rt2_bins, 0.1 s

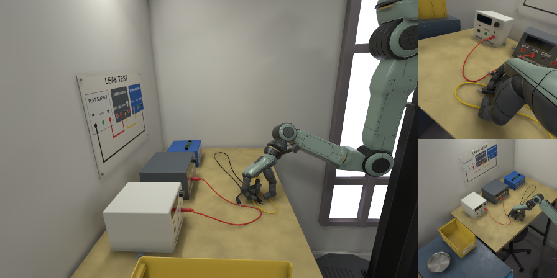R 498 144 1, -9 35 -93, 97 26 0, 11, tips 22 35 128, 23 78 130, 8 53 90, -13 48 80. Camera 567 820 457, 14 -94 -32, -99 -13 -5

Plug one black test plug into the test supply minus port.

0 127 128 126 128 128 128 229 128 128 128 128 128 128 128 128 128 128 128 128
